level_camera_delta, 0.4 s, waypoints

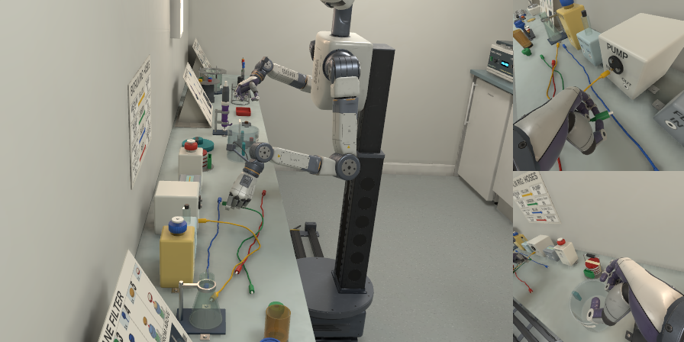R -6 622 2415, 16 71 -69, -97 0 -23, 21, tips 17 22 106, 17 72 108, 6 43 74, -10 40 66, -22 39 60. L -52 823 1732, -34 91 22, 21 -15 97, 1, tips 18 -35 105, 19 -57 107, 7 -45 63, -11 -43 56, -22 -42 51. Base. Camera 870, 2 37 93, 100 -6 0

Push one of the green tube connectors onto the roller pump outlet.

R500500500500500500501t499500500i500500500m500500500r500500500l500500500 L464517473502468499499t501487493i503514492m500499499r500499498l500500499 B500500500
